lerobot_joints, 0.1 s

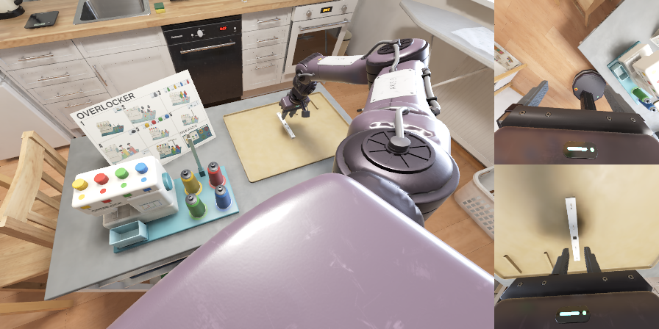R joints 75 75 -108 60 -44 9 105, 460 -650 77, 25 -10 -96, 40 92 1, 29. L joints -24 138 20 97 -73 42 138, 467 382 397, -4 0 -100, 29 -96 -1, 110. Torso joints 820. Base. Head -44 57. Camera 106 -50 717, 38 -38 -84, -70 -72 0
{"right_j1.pos": 75.0, "right_j2.pos": 75.5, "right_j3.pos": -108.3, "right_j4.pos": 59.8, "right_j5.pos": -43.6, "right_j6.pos": 9.5, "right_j7.pos": 105.2, "right_grip.pos": 26, "left_j1.pos": -23.6, "left_j2.pos": 137.9, "left_j3.pos": 19.7, "left_j4.pos": 96.7, "left_j5.pos": -73.2, "left_j6.pos": 42.2, "left_j7.pos": 138.0, "left_grip.pos": 100, "t1.pos": 819.9, "forward.pos": 0.0, "left.pos": 0.0, "turn_left.pos": 0.0, "pan.pos": -44.1, "tilt.pos": 57.3}

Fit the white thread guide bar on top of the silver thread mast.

{"right_j1.pos": 73.1, "right_j2.pos": 73.9, "right_j3.pos": -108.7, "right_j4.pos": 58.0, "right_j5.pos": -42.0, "right_j6.pos": 10.0, "right_j7.pos": 106.2, "right_grip.pos": 26, "left_j1.pos": -23.4, "left_j2.pos": 137.8, "left_j3.pos": 19.6, "left_j4.pos": 96.9, "left_j5.pos": -73.3, "left_j6.pos": 42.1, "left_j7.pos": 138.0, "left_grip.pos": 100, "t1.pos": 820.0, "forward.pos": 0.0, "left.pos": 0.0, "turn_left.pos": 0.0, "pan.pos": -44.0, "tilt.pos": 57.3}
